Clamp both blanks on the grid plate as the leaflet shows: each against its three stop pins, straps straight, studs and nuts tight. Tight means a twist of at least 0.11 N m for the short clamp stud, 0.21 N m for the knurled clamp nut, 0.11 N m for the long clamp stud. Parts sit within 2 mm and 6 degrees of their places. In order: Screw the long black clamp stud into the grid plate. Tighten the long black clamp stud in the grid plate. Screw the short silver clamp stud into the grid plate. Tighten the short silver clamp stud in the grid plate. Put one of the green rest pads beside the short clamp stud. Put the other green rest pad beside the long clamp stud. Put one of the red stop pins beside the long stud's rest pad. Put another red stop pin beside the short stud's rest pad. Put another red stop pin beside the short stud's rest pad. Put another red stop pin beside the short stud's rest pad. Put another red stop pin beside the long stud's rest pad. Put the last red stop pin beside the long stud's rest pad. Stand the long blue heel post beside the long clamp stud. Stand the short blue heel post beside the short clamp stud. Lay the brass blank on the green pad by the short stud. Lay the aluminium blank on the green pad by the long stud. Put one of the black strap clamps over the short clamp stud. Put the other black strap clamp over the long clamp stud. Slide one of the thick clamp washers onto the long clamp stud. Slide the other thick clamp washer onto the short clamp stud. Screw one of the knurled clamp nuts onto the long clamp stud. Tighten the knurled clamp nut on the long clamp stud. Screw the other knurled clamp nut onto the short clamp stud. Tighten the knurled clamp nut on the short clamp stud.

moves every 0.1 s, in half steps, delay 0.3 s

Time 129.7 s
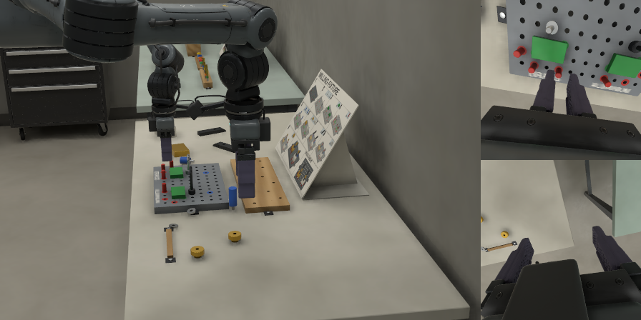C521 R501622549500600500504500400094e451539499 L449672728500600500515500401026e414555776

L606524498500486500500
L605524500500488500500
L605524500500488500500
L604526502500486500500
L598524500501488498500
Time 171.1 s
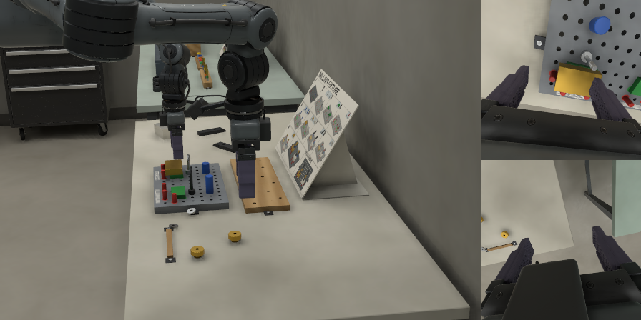C521 R501622549500600500504500400094e451538499 L450675753500600500518500402094e414544779

L480480599500488500500
L481478598500488500500
L481478598500488500500
L480480599500488500500
L480480599500490500500
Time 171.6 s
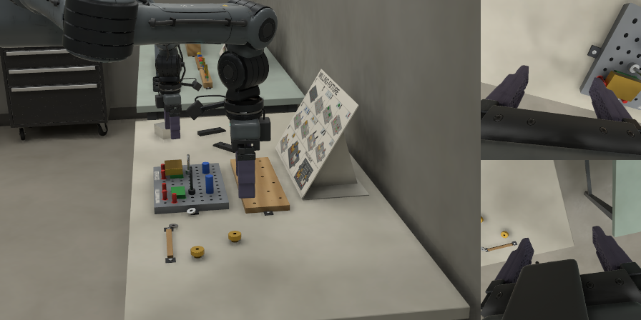C521 R501622549500600500504500400094e451538499 L445670778500600500528500404094e405535780

L481478598500490500500
L481478598502488501500
L481478598502488501500
L481480598500488500500
L481480598500488500500
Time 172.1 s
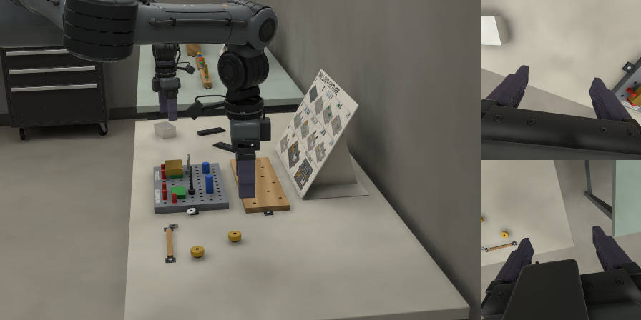C521 R501622549500600500504500400094e451538499 L439663809500600500540500408094e403533781

L480478599502488501500
L483480592502490501500
L486486572500492500500
L490492548
L495496523503498499500
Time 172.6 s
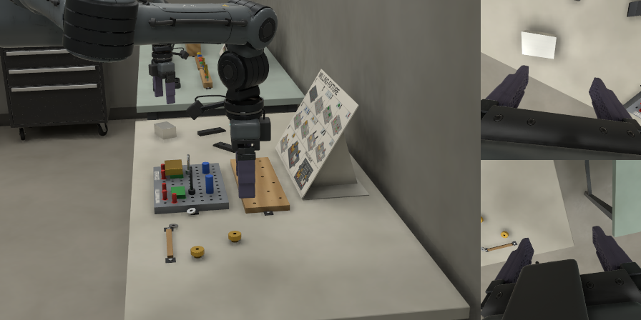C521 R501622549500600500504500400094e451538499 L434657835500600500549500413094e409540780

hold
hold
hold
R500502500 L500502500
R500512500e500512500 L500512500e503514499
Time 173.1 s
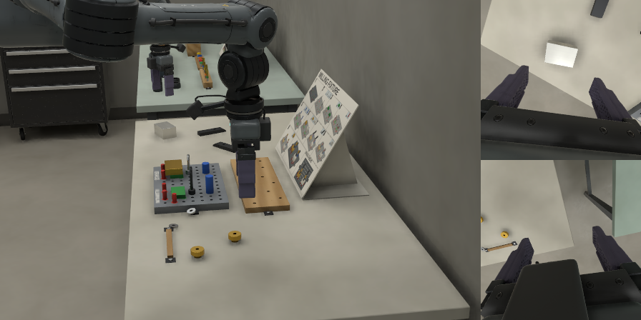C521 R501622549500600500504500400094e451538499 L432656842500600500552500414094e412544779

R500526500e500524500 L500526500e503528499
R500540500e500534500 L500540500e506540499
R500542500e500536500 L500542500e506542499
R500534500e500532500 L500534500e503534499
R500526500e500528500 L500526500e499526502
R500528500e501530498 L500526500e499528502
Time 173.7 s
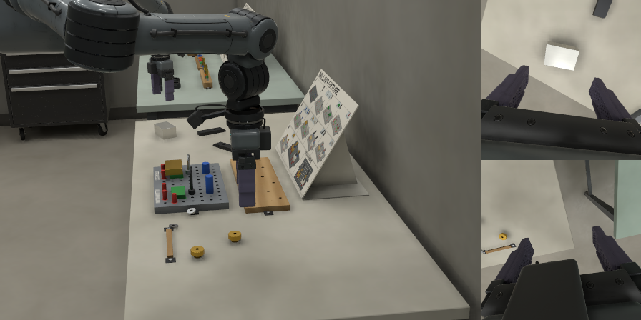C521 R501630549500600500504500400094e451545499 L432664842500600500551500414094e414552778

R500530500e500530500 L500530500e500530500
R500528500e500528500 L500530500e502528501
R500526500e500528500 L500528500e499528502
R500530500e500532500 L500530500e499532502
R500532500e500532500 L500532500e500532500
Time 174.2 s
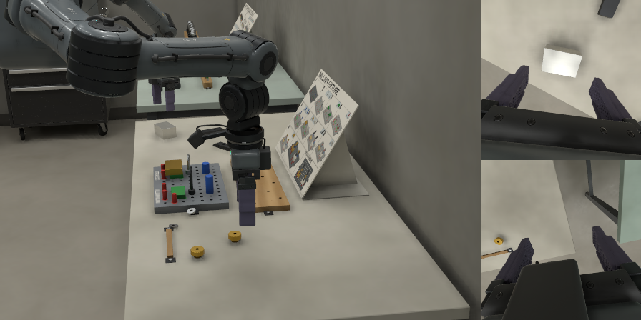C521 R501638549500600500504500400094e451553499 L432672842500600500552500414094e414560778

R500532500e500532500 L500532500e502532501
R500530500e500532500 L500530500e500530500
R500528500e500530500 L500528500e499528502
R500518500e501526498 L500518500e495520504
Le493506503
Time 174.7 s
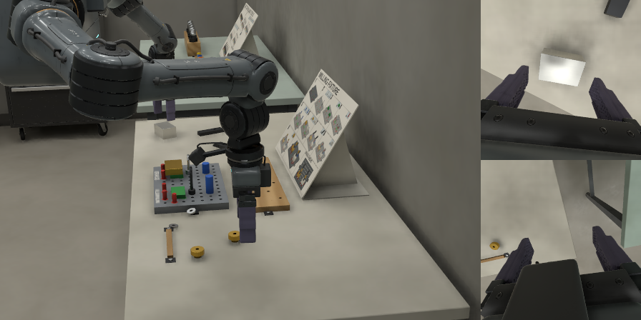C521 R501646549500600500504500400094e451562499 L432680842500600500552500414094e413569778

R500500500
hold
hold
hold
L498518499
